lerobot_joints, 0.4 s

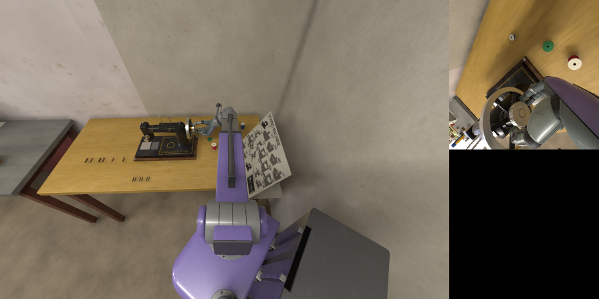R joints 56 80 96 54 -85 70, 541 -358 990, 74 67 0, 11 -13 -99, 51, tips 14 14 122, 24 80 123, 7 80 123, -8 29 68, -17 31 59. Torso joints 697. Base. Head -55 52. Camera -2 108 1670, 35 -50 -79, -82 -58 0
{"j1.pos": 55.6, "j2.pos": 80.2, "j3.pos": 95.5, "j4.pos": 53.6, "j5.pos": -84.9, "j6.pos": 69.7, "grip.pos": 55, "thumb_x.pos": 14.4, "thumb_y.pos": 14.3, "thumb_z.pos": 121.9, "index_x.pos": 24.3, "index_y.pos": 80.4, "index_z.pos": 122.9, "middle_x.pos": 6.5, "middle_y.pos": 80.4, "middle_z.pos": 123.4, "ring_x.pos": -7.7, "ring_y.pos": 28.9, "ring_z.pos": 67.7, "little_x.pos": -17.5, "little_y.pos": 31.0, "little_z.pos": 59.1, "t1.pos": 696.5, "forward.pos": 0.0, "left.pos": 0.0, "turn_left.pos": 0.0, "pan.pos": -54.9, "tilt.pos": 52.1}

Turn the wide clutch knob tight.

{"j1.pos": 55.9, "j2.pos": 73.0, "j3.pos": 26.7, "j4.pos": 75.4, "j5.pos": -57.9, "j6.pos": 15.3, "grip.pos": 54, "thumb_x.pos": 15.3, "thumb_y.pos": 15.3, "thumb_z.pos": 122.2, "index_x.pos": 23.5, "index_y.pos": 80.5, "index_z.pos": 123.3, "middle_x.pos": 6.5, "middle_y.pos": 80.7, "middle_z.pos": 123.4, "ring_x.pos": -8.4, "ring_y.pos": 31.1, "ring_z.pos": 76.3, "little_x.pos": -18.0, "little_y.pos": 32.4, "little_z.pos": 67.1, "t1.pos": 696.5, "forward.pos": 0.0, "left.pos": 0.0, "turn_left.pos": 0.0, "pan.pos": -54.9, "tilt.pos": 52.1}
